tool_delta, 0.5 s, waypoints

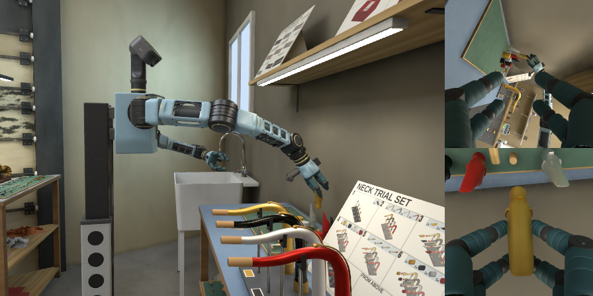R 384 249 1267, 58 81 8, -9 -4 100, 18, tips 19 -16 129, 19 18 131, -19 5 125, -19 -5 125. L 7 216 1833, 65 20 -74, 33 -94 3, 34, tips 19 25 131, 19 -25 131, -19 -25 131, -19 25 131. Base. Camera 427, 0 7 100, 100 -1 0

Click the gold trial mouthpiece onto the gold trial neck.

R522566441430512547485t500532481i500452462m500468473r500532473 L499516645562485497499i500500500m500500500r500500500 B500500500
